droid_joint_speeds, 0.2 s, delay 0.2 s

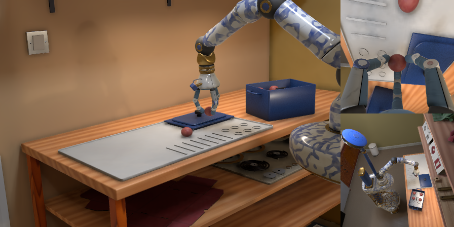R joints -16 45 -13 79 5 57 27, 609 51 87, 1 -9 -100, 92 -39 4, 37, tips 0 -27 146, 23 14 146, -21 13 146. Torso joints 578. Base. Camera -547 1294 505, 72 -65 -25, -67 -74 -4

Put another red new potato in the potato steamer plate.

[0.37, -0.19, -0.03, 0.04, -0.07, 0.09, -0.50, 0.84, 0.000, 0.000, 0.000, 0.000, 0.000, 0.000, 0.000, 0.000, 0.000, 0.000, 0.000, 0.000, 0.00]
